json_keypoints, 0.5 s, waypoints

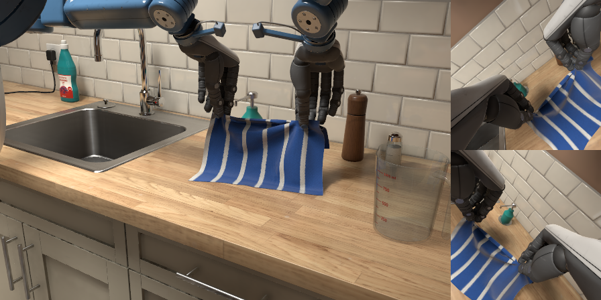R 743 -340 1052, 2 1 -100, 92 38 2, 0, tips 21 56 177, 31 73 179, 6 72 177, -18 70 173, -39 73 155. L 700 -142 1051, 2 0 -100, -100 3 -2, 0, tips 23 -62 177, 32 -77 180, 7 -72 179, -18 -70 173, -39 -73 155. Camera -227 -779 1347, 78 52 -33, 56 -83 0
{"right": {"points": [741.0, -340.9, 1171.5, 733.8, -343.8, 1051.4, 752.2, -336.1, 1051.7], "thumb": [20.8, 55.9, 177.1], "index": [30.7, 73.4, 179.0], "middle": [6.5, 71.7, 177.3], "ring": [-17.7, 69.9, 172.8], "little": [-39.4, 72.7, 155.2]}, "left": {"points": [697.7, -141.2, 1171.4, 690.1, -141.3, 1051.3, 710.1, -141.8, 1051.7], "thumb": [22.8, -61.5, 176.7], "index": [32.1, -76.8, 180.0], "middle": [6.5, -72.0, 178.6], "ring": [-17.5, -69.7, 172.8], "little": [-39.4, -73.0, 155.2]}}

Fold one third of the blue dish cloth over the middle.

{"right": {"points": [771.6, -332.6, 1210.6, 764.5, -335.8, 1090.5, 783.0, -328.2, 1090.8], "thumb": [26.6, 98.1, 157.5], "index": [27.3, 48.0, 167.9], "middle": [6.9, 61.5, 172.1], "ring": [-17.7, 70.2, 172.8], "little": [-39.3, 73.5, 155.2]}, "left": {"points": [726.6, -133.6, 1211.0, 719.3, -133.8, 1090.8, 739.2, -134.4, 1091.2], "thumb": [26.5, -100.3, 157.0], "index": [27.3, -48.5, 167.9], "middle": [6.7, -58.4, 171.5]}}
